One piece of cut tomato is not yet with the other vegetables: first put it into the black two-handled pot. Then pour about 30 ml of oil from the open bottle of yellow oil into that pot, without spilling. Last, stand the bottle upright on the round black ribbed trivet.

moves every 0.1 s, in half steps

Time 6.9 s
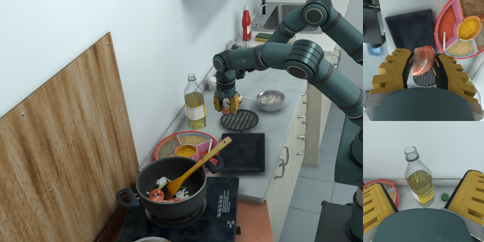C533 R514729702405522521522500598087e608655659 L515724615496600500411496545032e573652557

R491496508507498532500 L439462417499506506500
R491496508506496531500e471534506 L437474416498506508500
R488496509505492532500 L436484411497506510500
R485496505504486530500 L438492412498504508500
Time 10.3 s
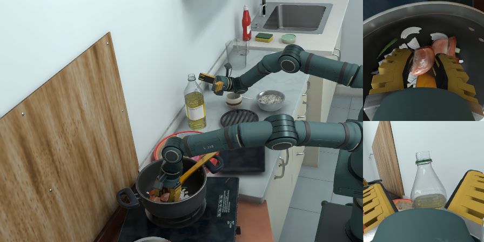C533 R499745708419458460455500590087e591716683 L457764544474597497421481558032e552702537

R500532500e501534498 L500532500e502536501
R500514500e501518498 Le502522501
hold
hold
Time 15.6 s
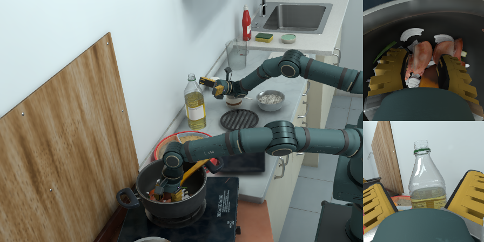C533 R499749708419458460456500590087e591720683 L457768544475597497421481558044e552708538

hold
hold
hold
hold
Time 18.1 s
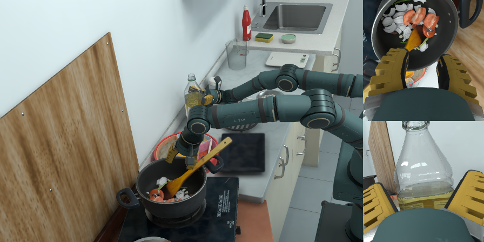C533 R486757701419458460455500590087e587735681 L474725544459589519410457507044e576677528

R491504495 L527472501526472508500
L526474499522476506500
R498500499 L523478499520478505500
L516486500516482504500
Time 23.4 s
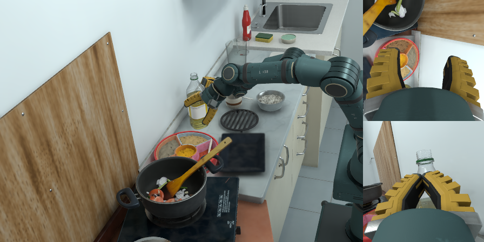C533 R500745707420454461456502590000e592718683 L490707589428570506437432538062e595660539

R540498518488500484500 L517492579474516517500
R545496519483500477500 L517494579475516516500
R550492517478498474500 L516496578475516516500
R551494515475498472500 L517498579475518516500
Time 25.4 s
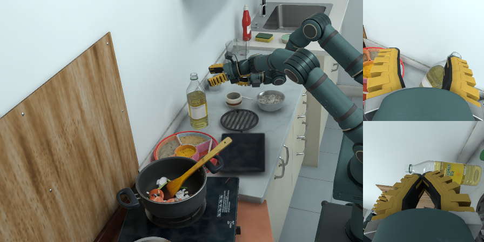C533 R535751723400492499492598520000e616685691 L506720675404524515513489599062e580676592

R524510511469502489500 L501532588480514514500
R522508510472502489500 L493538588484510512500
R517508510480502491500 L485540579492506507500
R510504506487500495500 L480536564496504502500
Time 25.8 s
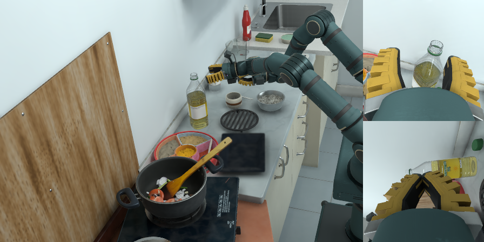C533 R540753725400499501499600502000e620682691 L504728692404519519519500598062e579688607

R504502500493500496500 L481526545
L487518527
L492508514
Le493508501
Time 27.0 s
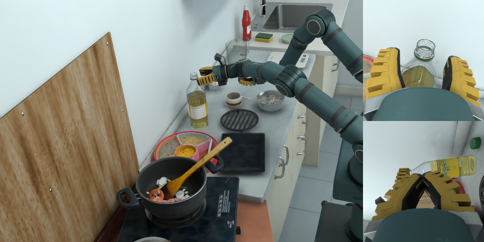C533 R540753726400500501500600500000e620682692 L493734701403519517518500598062e576703617

L462512510
L471506506
L477504503
hold
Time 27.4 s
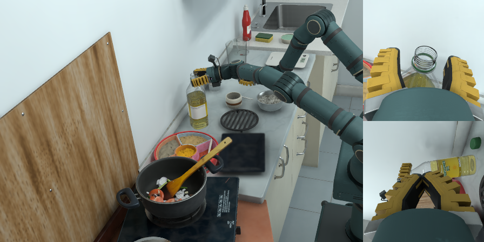C533 R540753726400500501500600500000e620682692 L487735702403519516517500599062e575712621

hold
L500500500
hold
L500500500499500502460
L500500500499500502460
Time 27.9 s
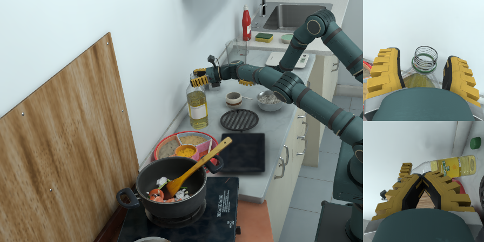C533 R540753726400500501500600500000e620682692 L487736702403519517517500599062e575712621

L500500500500500500460
L500500500500500500460
L500500500500500500460
L500500500500500500490
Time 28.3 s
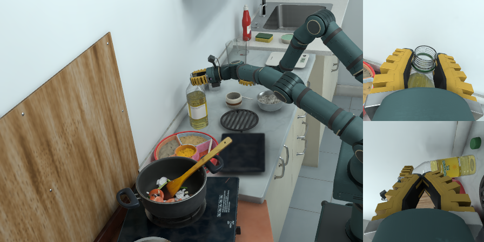C533 R540753726400500501500600500000e620682692 L487736702403518517517500599029e575712621

L500500500500500500490
L498500499500500500490
L498500499500500500490
hold
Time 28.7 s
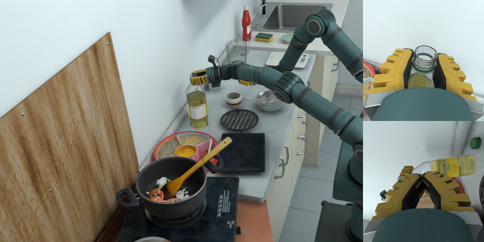C533 R540753726400500501500600500000e620682692 L487736702403519517517500599029e575712621

L500500500
hold
hold
L500492500
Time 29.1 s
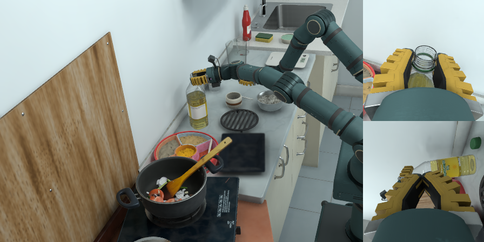C533 R540753726400500501500600500000e620682692 L487736702403518517517500599029e575712621

L503482499
L504468498
L506458497
L506460497
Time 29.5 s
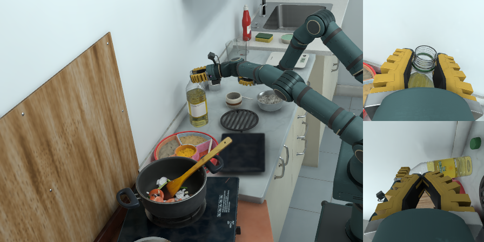C533 R540753726400500501500600500000e620682692 L488731702403519517517500599029e576709620

L505470499
hold
L502492501
hold
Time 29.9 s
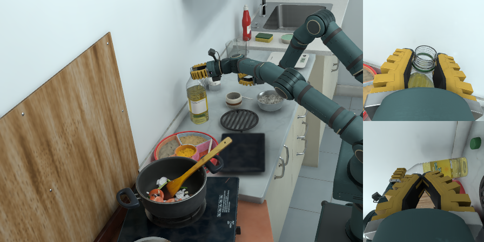C533 R540753726400500501500600500000e620682692 L488728702403519517517500599029e576708620

hold
hold
hold
hold
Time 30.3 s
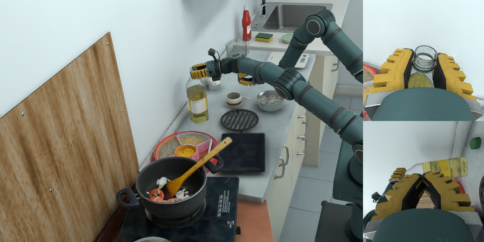C533 R540753726400500501500600500000e620682692 L488728702403519517517500599029e576708620

L504494498
hold
hold
L500496500
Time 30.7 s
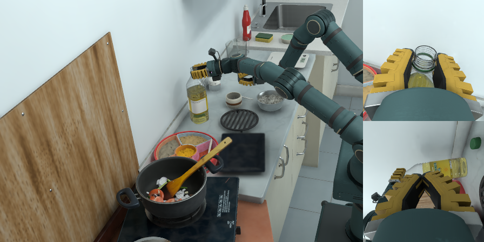C533 R540753726400500501500600500000e620682692 L489727702403519517517500599029e576707620

hold
L501492498
L503482495
R499498490 L505470491
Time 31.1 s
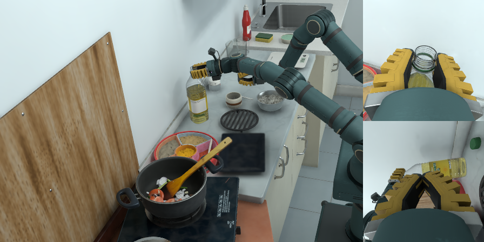C533 R540753726400500501500600500000e620682692 L488726701403519517517500599029e576707619

R493500475 L507458488
R482500455 L507448483500498500500e497472480
R471500433 L505440475
R463500412 L500442463500494500500
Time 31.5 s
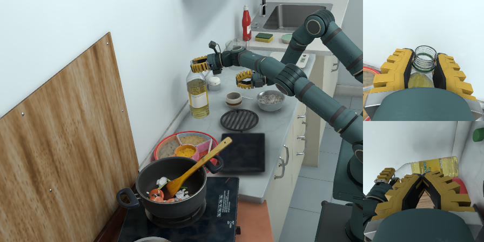C533 R536753717400500501500600500000e619681689 L490717698403519516516500599029e576700615

R460500404e475492458 L497448448500488500500
R459502398e471494454 L493460439500482500500
R457502397e469496453 L488474429502480501500
R455500396e469498453 L485484425502478501500
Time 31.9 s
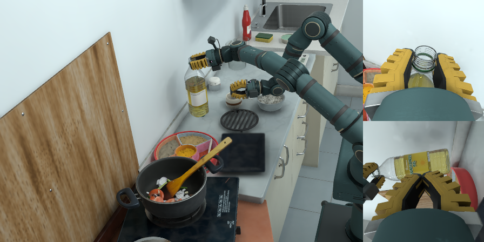C533 R527754696400500501500600500000e613679679 L488709686402519505505500600029e576692609

R458500400e471500454 L485490425500478500500
R457502397e469504450 L485490425500476500500
R456502399e470506448 L484492424500476500500
R455500396500502500500e468508443 L484490422500476500500
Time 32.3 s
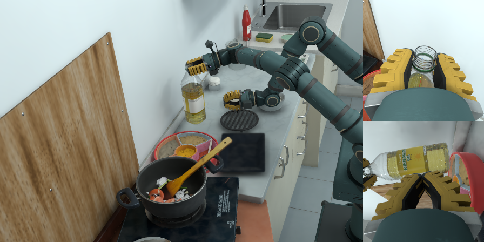C533 R518754674400500501500600500000e607680669 L485707670402519489489500599029e575688602

R453498400500506500500e468508438 L484490422500476500500
R452498402500510500500e469512434 L485488425499476502500
R451500403500514500500e469516429 L487492430500478500500
R447498403500518500500e468520422 L489492438500480500500
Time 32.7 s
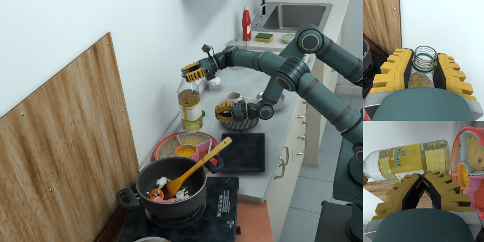C533 R507754653400500508500600500000e600682655 L481706654406519473472500596029e573685597

R445496407500520500500e470522419 L490492448500484500500
R443496406500522500500e472530412 L492492461500486500500
R442496407500526500500 L495494472502490501500
R438496419500526500500 L498496483
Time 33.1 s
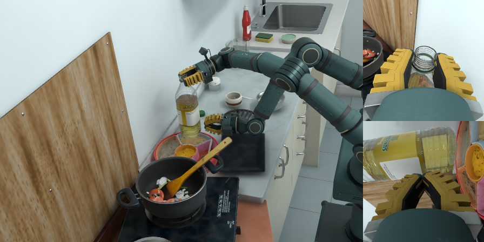C533 R495754634403500524500600500000e594688637 L479705645409519463463500593029e573685595

R431494431500528500500 L499494493499498502500
R428496461500528500500 L501496498
R429496496499524502500
R433496524499520502500
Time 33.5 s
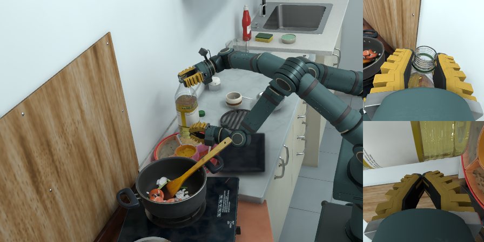C533 R480753624409500542500600500000e588702626 L479705644409519463462500592029e573684594

R439494539500516500500
R448494539500514500500
R461496533500512500500
R475496523
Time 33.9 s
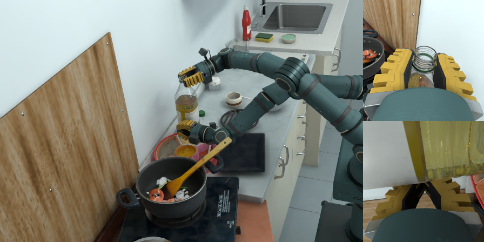C533 R469753631414501551500600499000e583713626 L479705644409519463462500592029e573684594

R490496513502502501500
hold
hold
hold
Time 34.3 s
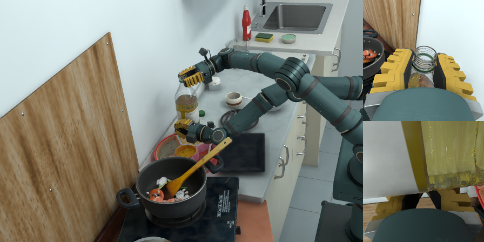C533 R468752632415500552500600500000e583715627 L479705644409519463462500592029e573684594

hold
hold
hold
hold
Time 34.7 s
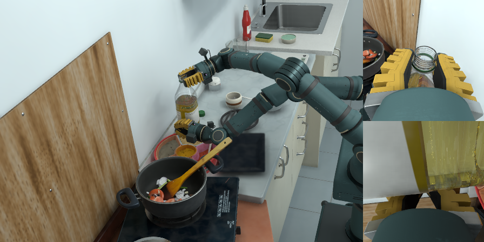C533 R468752632415500552500600500000e583715627 L479705644409519463462500592029e573684594

R502498501 L500496496503500499500
R503498502504500498500 L498494492
R503498502506498497500 L493492484506498497500
R501498498509496496500 L490492478509496496500
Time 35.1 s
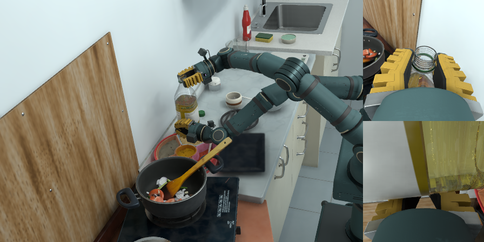C533 R468752633414500552501600502000e583714627 L478705642410521463461498592029e572684593

R499498495515496495500 L487490470513496494500
R499498490516494493500 L484490463516494493500
R498500487518494492500 L482490455518494492500
R495500488521494491500 L481492452520494493500
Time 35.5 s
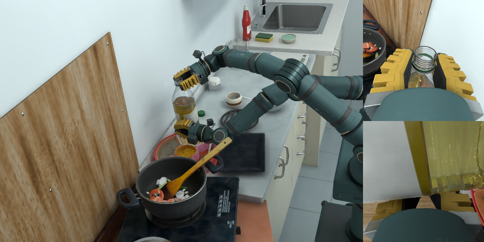C533 R467752631412498548506599514000e583714626 L475704635412530462458490590029e571683588

R494500487524492491500 L478492446523492492500
R495498485524492491500 L477494443524492491500
R495498485527492490500 L477496439527492490500
R495498485528492491500 L479498435528492491500
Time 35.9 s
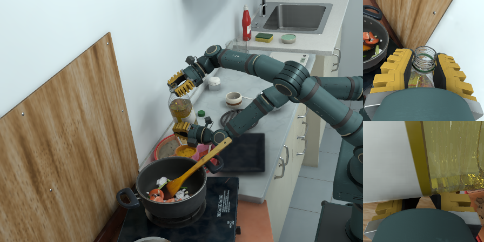C533 R466752628410496543512594533000e583715624 L470703623417543464452477584029e569681580

R495498485528492491500 L480502434528492491500
R495500485531492490500 L481506432531492490500
R495498488531494490500 L482510435531492490500
R495498488531494490500 L485512434531492490500e491498442
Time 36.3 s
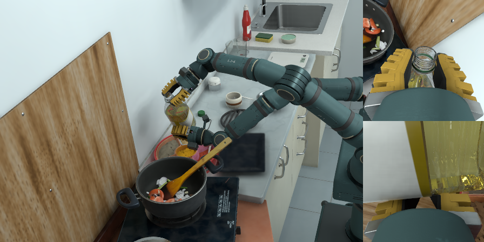C533 R465752624407494536516583553000e583716622 L465705610423556471445463575029e568679570

R496498491530494492500 L487516438530492492500
R496498491530494492500 L487520438530492492500
R497496494532494493500 L490522441530494492500
R497496494531494494500 L490524444532494493500
